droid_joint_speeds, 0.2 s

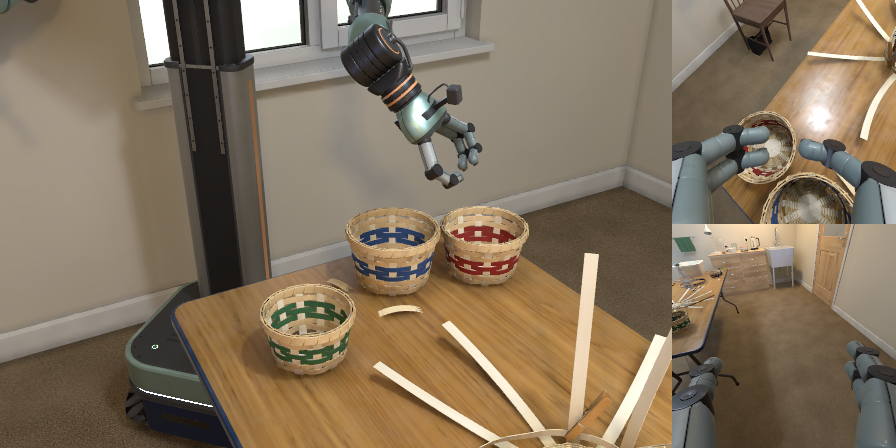R joints -17 29 108 67 -32 47, 515 -254 299, 78 45 -43, 50 -87 -1, 126, tips 0 -75 146, 12 74 147, -12 74 147. L joints 5 43 66 3 -72 159, 397 715 210, -4 64 -77, 96 -19 -21, 26, tips 0 22 129, 12 -21 130, -12 -21 130. Torso joints 900. Camera 1407 856 652, -84 -30 -46, -32 95 -3

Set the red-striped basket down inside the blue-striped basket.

[0.00, -0.01, 0.00, 0.00, 0.00, 0.00, 0.00, 0.000, 0.000, 0.000, 0.000, 0.000, 0.000, 0.000, 0.000, 0.000, 0.00, 0.01, 0.00, 0.01, 0.00, 0.00, 0.79, 0.000, 0.000, 0.000, 0.000, 0.000, 0.000, 0.000, 0.000, 0.000, -0.028]
